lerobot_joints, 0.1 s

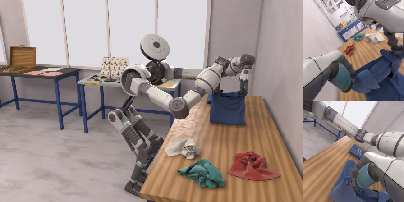R joints 108 21 -47 97 99 -97 -29, 664 58 1068, -1 0 -100, -25 97 0, 1, tips 21 47 154, 30 68 155, 5 68 155. L joints 117 32 -56 76 97 -87 -33, 849 108 1067, 0 0 -100, -24 97 0, 0, tips 21 -41 153, 30 -61 154, 4 -60 154. Torso joints 322. Base. Camera 1130 -1802 1587, -46 83 -31, 87 48 0
{"right_j1.pos": 108.5, "right_j2.pos": 20.7, "right_j3.pos": -46.9, "right_j4.pos": 96.8, "right_j5.pos": 99.1, "right_j6.pos": -97.1, "right_j7.pos": -29.3, "right_grip.pos": 1, "right_thumb_x.pos": 20.8, "right_thumb_y.pos": 46.9, "right_thumb_z.pos": 153.9, "right_index_x.pos": 29.9, "right_index_y.pos": 68.1, "right_index_z.pos": 154.6, "right_middle_x.pos": 5.1, "right_middle_y.pos": 68.1, "right_middle_z.pos": 155.3, "left_j1.pos": 116.7, "left_j2.pos": 32.4, "left_j3.pos": -55.5, "left_j4.pos": 76.2, "left_j5.pos": 97.0, "left_j6.pos": -87.1, "left_j7.pos": -33.0, "left_grip.pos": 0, "left_thumb_x.pos": 21.2, "left_thumb_y.pos": -41.0, "left_thumb_z.pos": 153.1, "left_index_x.pos": 29.8, "left_index_y.pos": -60.9, "left_index_z.pos": 154.4, "left_middle_x.pos": 3.5, "left_middle_y.pos": -59.6, "left_middle_z.pos": 153.7, "t1.pos": 321.8, "forward.pos": 0.0, "left.pos": 0.0, "turn_left.pos": 0.0}

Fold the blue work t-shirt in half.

{"right_j1.pos": 108.5, "right_j2.pos": 20.5, "right_j3.pos": -47.0, "right_j4.pos": 96.8, "right_j5.pos": 98.9, "right_j6.pos": -97.0, "right_j7.pos": -29.2, "right_grip.pos": 0, "right_thumb_x.pos": 26.0, "right_thumb_y.pos": 84.1, "right_thumb_z.pos": 137.0, "right_index_x.pos": 28.7, "right_index_y.pos": 45.9, "right_index_z.pos": 144.2, "right_middle_x.pos": 6.6, "right_middle_y.pos": 53.6, "right_middle_z.pos": 148.0, "left_j1.pos": 116.6, "left_j2.pos": 32.6, "left_j3.pos": -55.4, "left_j4.pos": 76.3, "left_j5.pos": 97.0, "left_j6.pos": -87.2, "left_j7.pos": -33.1, "left_grip.pos": 0, "left_thumb_x.pos": 25.2, "left_thumb_y.pos": -76.4, "left_thumb_z.pos": 138.7, "left_index_x.pos": 28.2, "left_index_y.pos": -37.7, "left_index_z.pos": 143.1, "left_middle_x.pos": 6.6, "left_middle_y.pos": -49.1, "left_middle_z.pos": 147.7, "t1.pos": 321.8, "forward.pos": 0.0, "left.pos": 0.0, "turn_left.pos": 0.0}
